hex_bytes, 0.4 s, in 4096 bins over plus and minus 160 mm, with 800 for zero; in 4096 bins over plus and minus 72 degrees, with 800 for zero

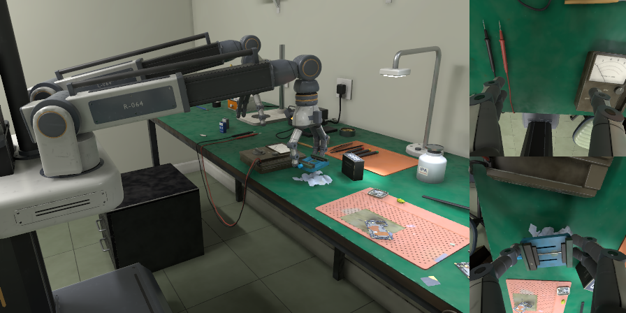R 191 347 934, 4 100 -5, 79 0 61, 76, tips 0 -49 145, 12 43 146, -12 44 147. L 47 299 1222, 0 100 0, 48 0 -88, 126, tips 0 75 145, 12 -74 147, -12 -74 147. Camera 409, -1 34 94, 100 4 0

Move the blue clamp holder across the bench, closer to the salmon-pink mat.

5EC4358138097F6826843800800800800800800800800800800800800800800800000800800800800800800800800800
